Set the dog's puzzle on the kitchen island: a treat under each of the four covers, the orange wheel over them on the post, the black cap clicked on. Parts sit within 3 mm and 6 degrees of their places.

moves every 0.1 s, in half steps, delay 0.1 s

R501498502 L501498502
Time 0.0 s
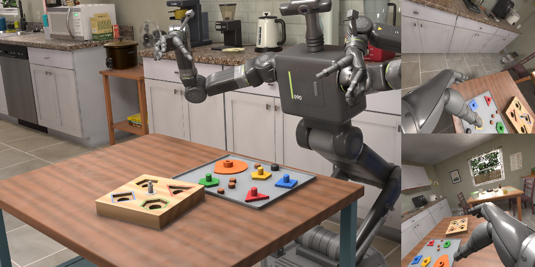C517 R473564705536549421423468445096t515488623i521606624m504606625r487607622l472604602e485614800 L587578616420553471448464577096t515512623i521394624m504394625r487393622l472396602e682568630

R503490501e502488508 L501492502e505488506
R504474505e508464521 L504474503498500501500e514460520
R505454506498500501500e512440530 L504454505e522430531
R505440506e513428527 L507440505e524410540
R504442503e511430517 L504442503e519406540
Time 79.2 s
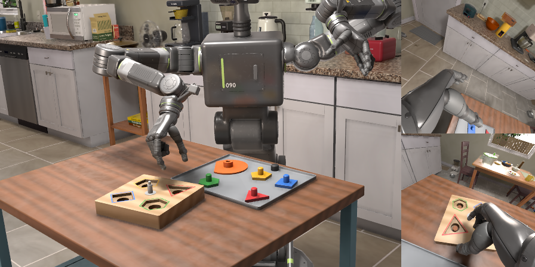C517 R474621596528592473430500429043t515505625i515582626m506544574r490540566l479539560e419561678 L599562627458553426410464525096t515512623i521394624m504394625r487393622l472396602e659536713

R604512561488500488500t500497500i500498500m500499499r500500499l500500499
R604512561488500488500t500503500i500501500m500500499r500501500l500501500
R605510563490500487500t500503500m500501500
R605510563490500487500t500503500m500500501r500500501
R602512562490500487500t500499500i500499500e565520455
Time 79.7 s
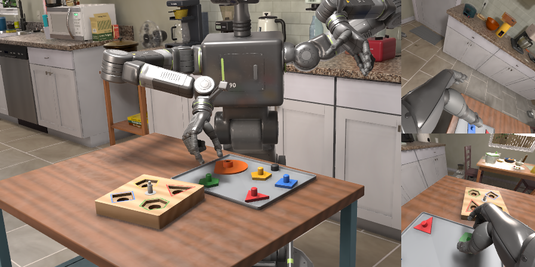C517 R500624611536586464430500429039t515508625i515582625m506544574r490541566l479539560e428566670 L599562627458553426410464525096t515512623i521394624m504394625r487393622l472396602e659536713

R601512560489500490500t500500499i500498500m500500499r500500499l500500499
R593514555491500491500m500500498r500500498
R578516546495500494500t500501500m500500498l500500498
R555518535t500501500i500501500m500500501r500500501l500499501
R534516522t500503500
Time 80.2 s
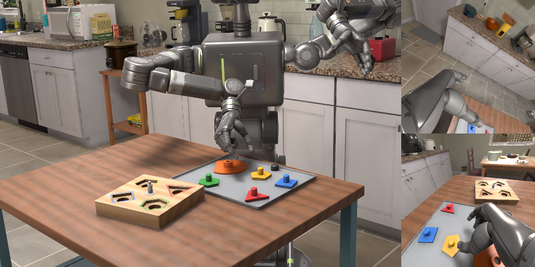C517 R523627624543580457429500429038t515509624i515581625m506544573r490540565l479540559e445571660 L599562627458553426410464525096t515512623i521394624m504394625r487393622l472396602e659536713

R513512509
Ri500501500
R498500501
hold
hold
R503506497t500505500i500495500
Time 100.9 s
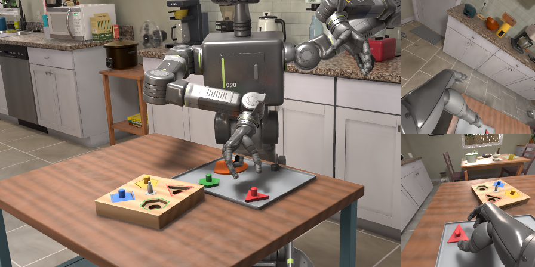C517 R522630590528576441410500457037t515511625i515582626m507544574r490540566l478539560e460581656 L599562626458553426410464525096t515512623i521394624m504394625r487393622l472396602e658536713

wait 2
R500506496t500504500i500495500
R504514489499500498500
R509526481i500495500
R514532476t500504500i500495500
R512532477t500504500i500495500
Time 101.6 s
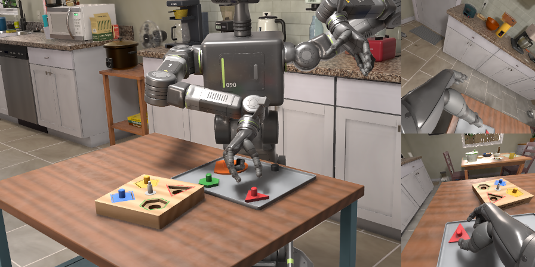C517 R523632588528576441410501457031t515515625i515578626m507544574r490540566l478539560e461582656 L599562627458553426410464525096t515512623i521394624m504394625r487393622l472396602e658536713

R508526483t500504500i500494500
R504520489t500505500i500494500
R501514493t500505500i500494500
R500506496t500505500i500494500
Rt500506500i500494500
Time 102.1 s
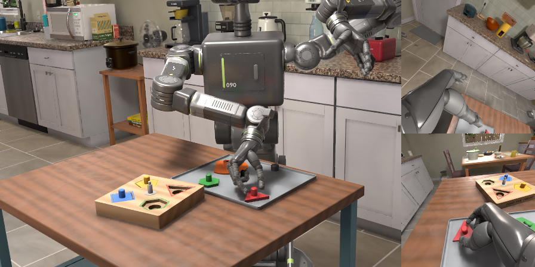C517 R525639584528576441410500457020t515521625i515569626m507544574r490540566l478539560e466586656 L599562626458553426410464525096t515512623i521394624m504394625r487393622l472396602e658536713

Rt500506500i500494500
Rt500506500i501494500
Rt500506500i501494500
Rt500506500i501494500
Rt499506500i500494500
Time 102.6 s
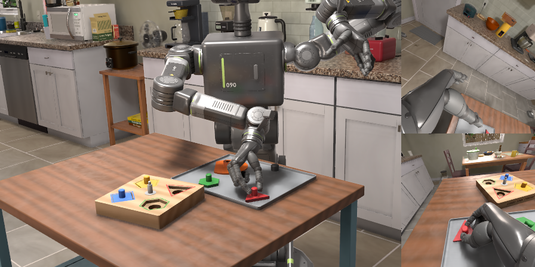C517 R525639584528576441410500457008t515529625i516560626m507544574r490540566l478539560e466586656 L599562626458553426410464525096t515512623i521394624m504394625r487393622l472396602e658536713

Rt500505498i500495498r500500499l501500499
Rt500509497i501491496m500500498r500500497l501501498
Rt501513496i502488495m500500497l501500497
Rr500500497
Ri502488496m500500497r500500497l501500497
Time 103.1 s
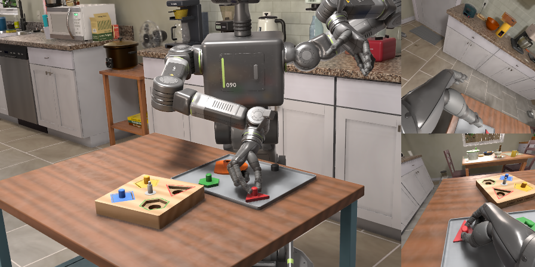C517 R525639584528576441410500457005t515531625i516558625m507544572r490540564l479539558e466586656 L599562626458553426410464525096t515512623i521394624m504394625r487393622l472396602e658536713

Rm500500497r500500497
Rm500500497r500500497l500500498
Rm500500497r500500497l500500498
R498490501
R496476502m500500497r500501497l500501498
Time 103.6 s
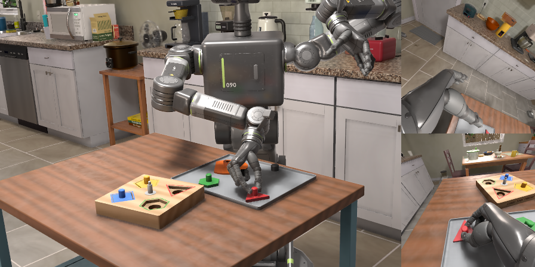C517 R525639584528576441410500457005t515531625i516558626m507544568r490540559l479539554e466586656 L599562626458553426410464525096t515512623i521394624m504394625r487393622l472396602e658536713

R483460501497496499500
R460448503497492499500t502513496m500500497l500501498
R427450504500486500500
R401460505500478500500m500501498r499501499l500501499
R382472505500470500500
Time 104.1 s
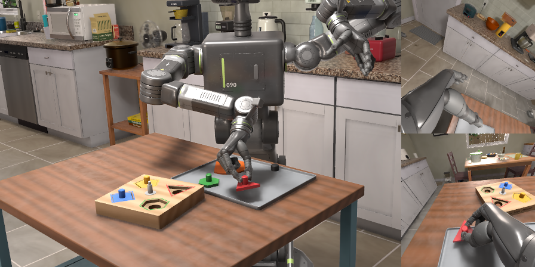C517 R516630584532575442413500452005t515531625i516558626m507544564r490541557l478541551e457581657 L599562626458553426410464525096t515512623i521394624m504394625r487393622l472396602e658536713

R375480504500466500500
R377486505500466500500r500502499
R379486504500468500500
R383490504500472500500
R396494503500476500500
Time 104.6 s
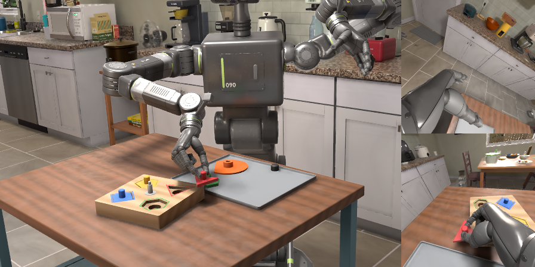C517 R488626585546575453428500430005t515532625i516558626m507545563r490543556l478541551e426575671 L599562626458553426410464525096t515512623i521394624m504394625r487393622l472396602e659536713

R420502503500482500500
R444508503
R470510502
R487508501
hold
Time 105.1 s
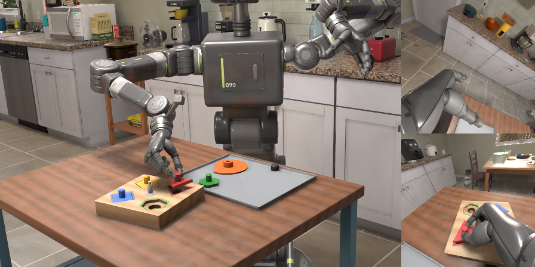C517 R473627586551575458436500423005t515532625i516558626m507545563r490543556l478541551e414575682 L599562627458553426410464525096t515512623i521394624m504394625r487393622l472396602e659536713

hold
hold
R498506501
R497514499
R497516499
R500512500
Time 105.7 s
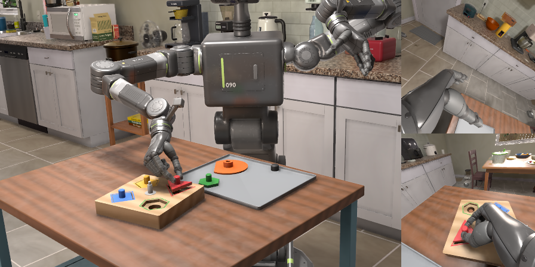C517 R473629585550575458436500423005t515532625i516558626m507545563r490543556l478541551e414576682 L599562627458553426410464525096t515512623i521394624m504394625r487393622l472396602e659536713

R501510502
R501510502
R499508503e503500497
R498506501
hold
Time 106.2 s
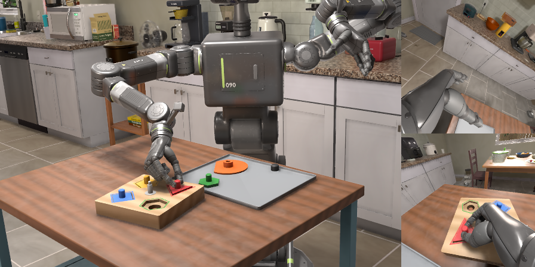C517 R473632585550575458436500423005t515532625i516558626m507545563r490543556l478541551e414577682 L599562627458553426410464525096t515512623i521394624m504394625r487393622l472396602e659536713

hold
hold
R501500502t501509497i502490497
Rt500503499i500497499
Rt500499500i500501500
R498494501t500499500
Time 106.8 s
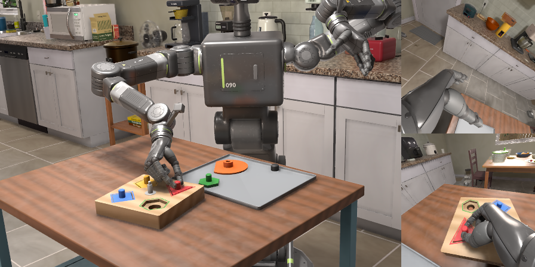C517 R473633585550575458436500423006t515531624i516559626m507545563r490543556l478541551e414577682 L599562627458553426410464525096t515512623i521394624m504394625r487393622l472396602e659536713

R500484504t500498500i500502500
R502474510t500498500i499502500
R513468529t500495500i499507500m500500502r500499501l500499501
R523470551501502502500t500491500i499512500m500501504r500499502l501498503
R534478575502504504500t500486500i500515500m499499505r500498506l501498505
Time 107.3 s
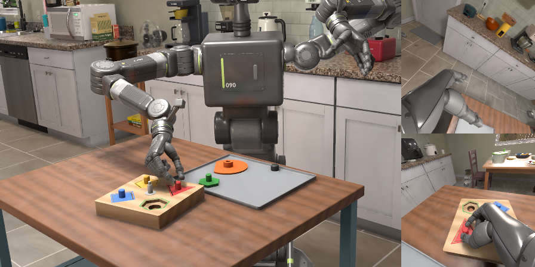C517 R474629587550575458436500423011t515528625i515562626m507545563r490543556l478541551e413575683 L599562626458553426410464525096t515512623i521394624m504394625r487393622l472396602e659536713

R542488589504506505500t500485500i500516500m499498507r500499504e494488507
R545498596504508505500t500491500m499498507r500499507
R545504596504508505500r500499505l500500502
R540510585504506505500r500499503
R534512570503504503500r500500502l500500502
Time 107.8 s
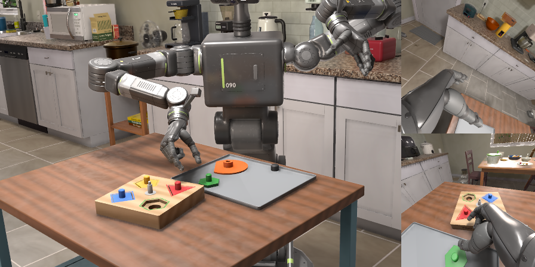C517 R483627607545578457432499427036t515512625i515582626m506543573r490541564l479539556e412574685 L599562627458553426410464525096t515512623i521394624m504394625r487393622l472396602e659536713

R525514550503504503500r500500501
R515514533503502501500l500500502
R507510515
hold
hold
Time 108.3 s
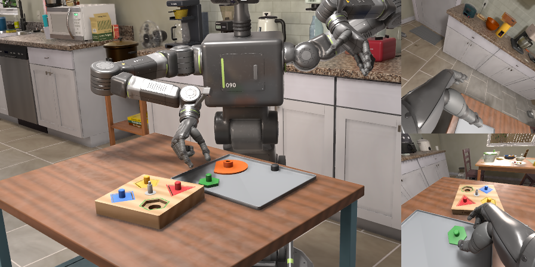C517 R489630619543580457430499429036t515511625i515582626m506543574r490540566l478539559e413577682 L599562627458553426410464525096t515512623i521394624m504394625r487393622l472396602e659536713

Rl501500500
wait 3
R498500501
hold
hold
R504506494t500504500i500496500
R510514489
R519526483t500504500
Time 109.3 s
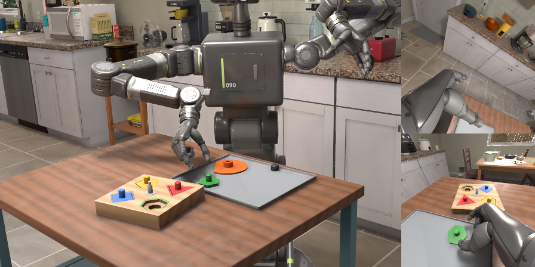C517 R489631618543580457430500429034t515513625i515581626m506543574r490540566l479539559e414577682 L599562627458553426410464525096t515512623i521394624m504394625r487393622l472396602e659536713

R521532479t500504500i500494500
R520532480t500504500i500494500
R515526485t500504500i500494500
R511518491t500504500i500493500
R506514493t500505500i500493500m500500501
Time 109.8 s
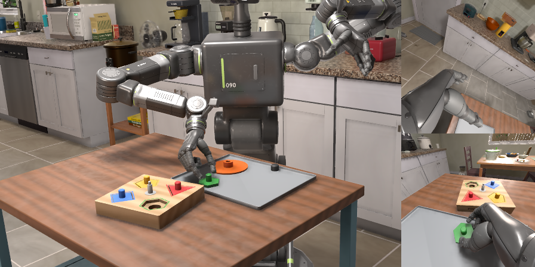C517 R494638614543580458430500429024t515519625i515573626m506543574r490540566l479539559e419581677 L599562627458553426410464525096t515512623i521394624m504394625r487393622l472396602e659536713

R503506497502500499500t500505500i500492500
R500502500t500505500i500492500
Rt500505500i500492500
Rt500505500i501492500
Rt500506500i501492500
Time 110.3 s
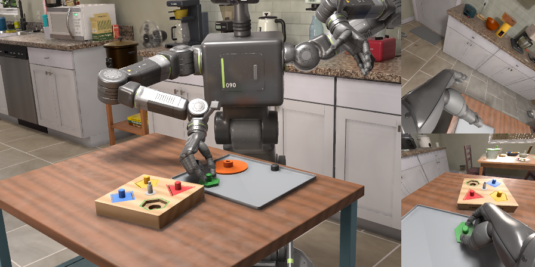C517 R495639613543580458430500429011t515526625i515561626m506543574r490540566l479539559e420582676 L599562627458553426410464525096t515512623i521394624m504394625r487393622l472396602e659536713

Rt500506499i501492499
Rt500502499
Rt500506498i501493497m500500499r500500499
Rt501511497i502489496m500500497r500500497l500500498
Rt501514496i502488495
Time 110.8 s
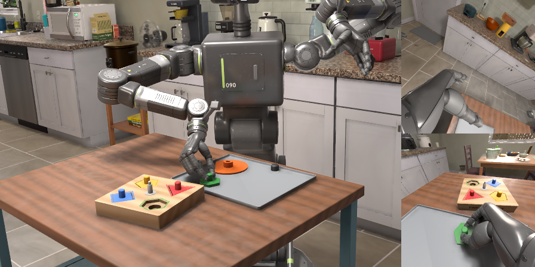C517 R495639613543580458430500429007t515528624i516556626m506543574r490540566l479539559e420582676 L599562627458553426410464525096t515512623i521394624m504394625r487393622l472396602e659536713

Rm500500497r500500497l501500497
Rm501500497r500500497
Rt502512497m501500497r500500497l501501498
Rm500500497r500500497l500500498
hold
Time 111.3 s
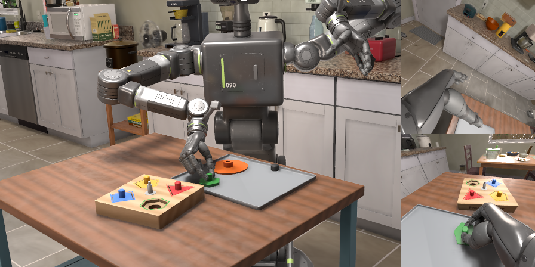C517 R495639613543580458430500429005t515529624i516556626m507544569r490540561l479540555e420582676 L599562627458553426410464525096t515512623i521394624m504394625r487393622l472396602e659536713

R498490501m500500497r500500497l500500498e499488498
R498478501
R497456499
R494436496500502500500m500500497r500501498l500501498
R485420481500504500500
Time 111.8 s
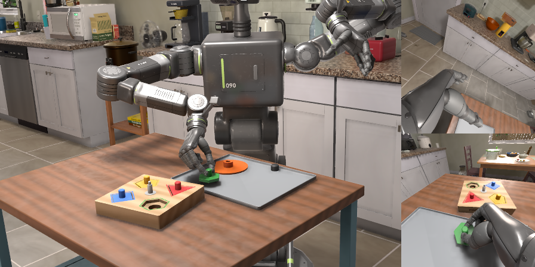C517 R494634613543580458430500429006t515529624i516556626m507544566r490540558l479540553e420580676 L599562627458553426410464525096t515512623i521394624m504394625r487393622l472396602e659537713

R471414460500508500500
R455428439500512500500m500501499r499502499l500501499
R442452421499514498500
R436478410499514498500e502486499
R431490404498512501500e506492495
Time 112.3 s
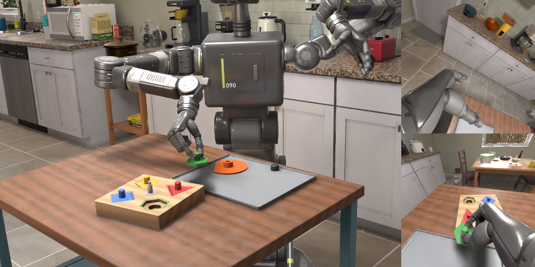C517 R485619600540580455424501435006t515529624i516556626m507545563r490542556l478541551e418571678 L599562627458553426410464525096t515512623i521394624m504394625r487393622l472396602e659537713

R431496406498512501500e514496487
R431500406498514501500
R431506406500514500500
R434512407500514500500
R441524417498512501500
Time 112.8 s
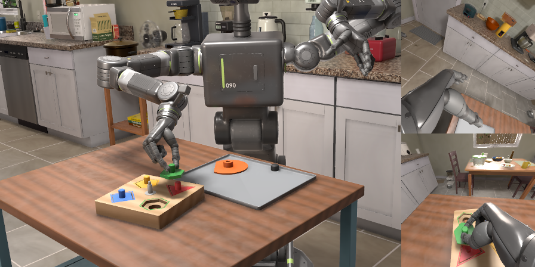C517 R469619577535580451418500443006t515529624i516556626m507545563r490542556l478541551e421570675 L599562627458553426410464525096t515512623i521394624m504394625r487393622l472396602e659537713

R452534432498510501500
R465538452
R478534470
R487526486
hold
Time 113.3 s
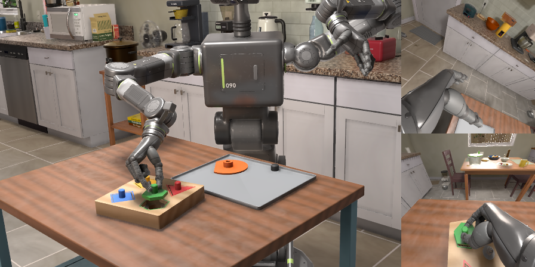C517 R460627563532580449415500447006t515529624i516556626m507545563r490542556l478541551e428575669 L599562626458553426410464525096t515512623i521394624m504394625r487393622l472396602e659537713

hold
hold
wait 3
R500498504
hold
hold
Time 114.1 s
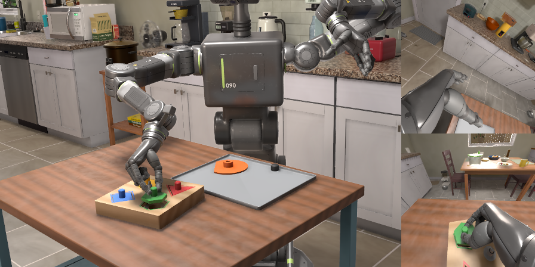C517 R459628563532580449415500447006t515529624i516556626m507545563r490542556l478541551e428576669 L599562626458553426410464525096t515512623i521394624m504394625r487393622l472396602e659537713

hold
R498506501
R496516500500498500500
R496520502
R496514502
R498508501
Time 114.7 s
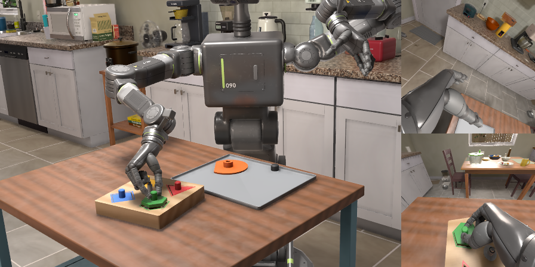C517 R459631563532580449415500447006t515529624i516556626m507545563r490542556l478541551e428578669 L599562626458553426410464525096t515512623i521394624m504394625r487393622l472396602e659537713

R498508501
R501508502
R499506503
hold
hold
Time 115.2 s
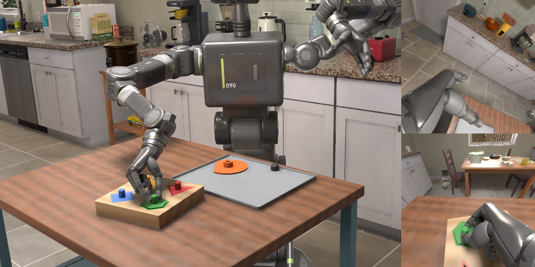C517 R459633563532580449415500447006t515529624i516556626m507545563r490542556l478541551e428579669 L599562626458553426410464525096t515512623i521394624m504394625r487393622l472396602e659537713

hold
R499500503t502509498i502491497
Rt501503499i501497499
Rt500499500i500501500
R498494501i499501500
R499482503t500498500i499502500
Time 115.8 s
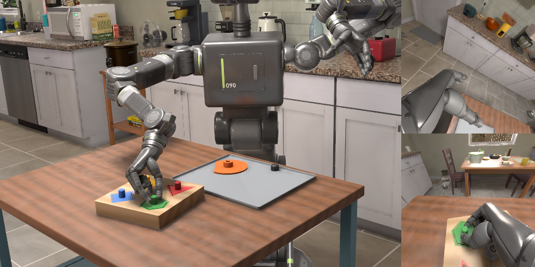C517 R459633563532580449415500447008t515528624i516558626m507545563r490542556l478541551e428579669 L599562626458553426410464525096t515512623i521394624m504394625r487393622l472396602e659537713

R501468506t500498500i500502500
R510454522t500494500i499507499m500500502r500499501l500499501
R520448539t500490500i499515499m500499505r500497503l501498503
R535454568499502498500t500486500i499518500m500499504r500498506l501498505
R544468588t500483500i500519500m500498505e469476525
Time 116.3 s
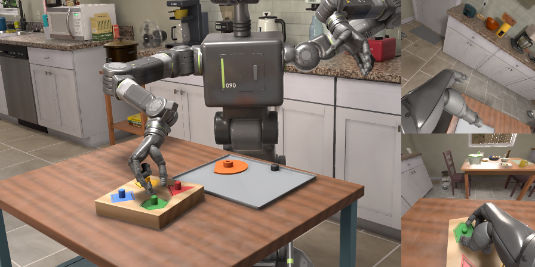C517 R462625567532580449415500447021t515520624i515568625m507544566r490540558l478540553e426575671 L599562626458553426410464525096t515512623i521394624m504394625r487393622l472396602e659537713

R552484602500504500500t500483500i500517500m500500506r500500503e473482523
R555494603t500490500m499500506r500500502l500500502
R556500604500504500500t500497500r500500502
R555500603502504499500t500502500r500500502l500500502
R556500604502504499500t500502500r500500502
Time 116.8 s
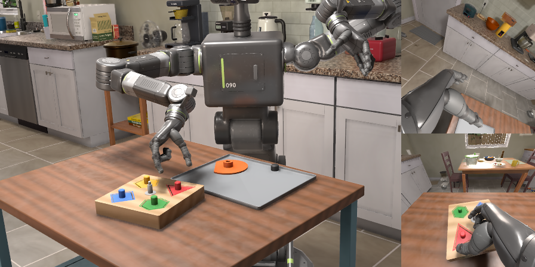C517 R474622591530579447414500450048t515503624i515588625m506543574r490540563l478539557e420572676 L599562627458553426410464525096t515512623i521394624m504394625r487393622l472396602e659536713

R556500606502504499500r500500502l501500502
R556502606500504500500r500500502
R556502604500504500500e524502480
R556502604502504499500e530494473
R556500604502504499500e545476464
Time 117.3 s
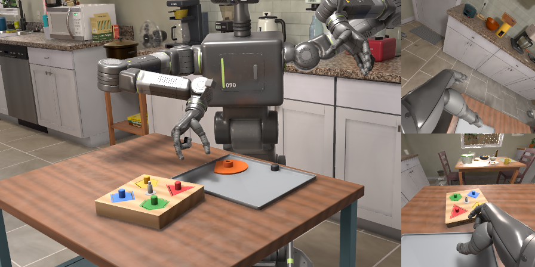C517 R487622616529579446412500453046t515504624i515589625m506543574r490540566l479539559e421573675 L599562627458553426410464525096t515512623i521394624m504394625r487393622l472396602e659536713

R556500604502504499500e562456457
R555502603500504500500e581442451
R555510603e602442448
R552522597503504501500e617452448
R543532581503504501500e618464456
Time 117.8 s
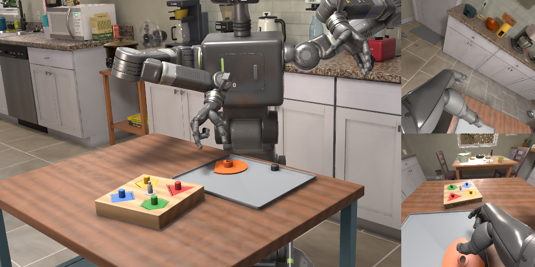C517 R500623640528579445411500455046t515505624i515589625m506543574r490540566l479539559e437563665 L599562627458553426410464525096t515512623i521394624m504394625r487393622l472396602e659536713

R533538564e608480467
R520538544e581492479
R510530528e556500488
R504518514e528504494
Re510504498
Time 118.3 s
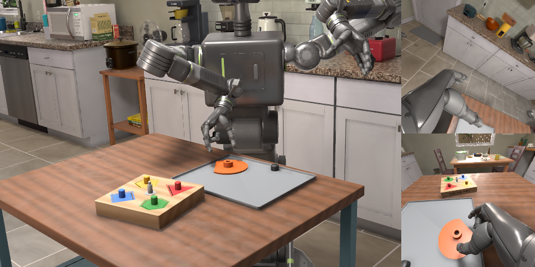C517 R507631652526579445410500457046t515504624i515589625m506543574r490540566l479539559e459559657 L599562627458553426410464525096t515512623i521394624m504394625r487393622l472396602e658536713

R500500500
hold
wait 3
R497500497
hold
hold
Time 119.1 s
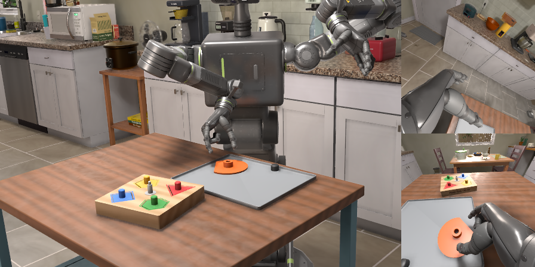C517 R507632652526580446410500457046t515504624i515589625m506543574r490540566l479539559e460559657 L599562627458553426410464525096t515512623i521394624m504394625r487393622l472396602e658536713

hold
R502506495t500503500i500497500
R506514489t500505500i500495500
R511526480i500494500
R513532475t500504500i500495500
R511532475t500504500i500495500
